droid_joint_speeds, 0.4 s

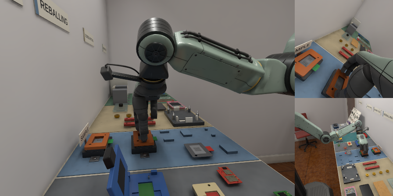R joints 0 35 73 -39 -108 84, 686 -126 50, 0 0 -100, -11 -99 0, 55, tips 20 19 149, 31 93 150, 8 93 150, -13 49 80. Torso joints 659. Base. Camera 764 299 234, -21 -96 -20, -98 22 -2

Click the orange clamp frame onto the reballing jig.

[0.00, 0.00, -0.14, 0.03, 0.11, 0.09, 0.68, 0.001, 0.036, -0.003, 0.000, -0.018, -0.001, 0.000, -0.019, -0.004, 0.000, 0.000, -0.014, -0.001, 0.000, 0.000, 0.000]
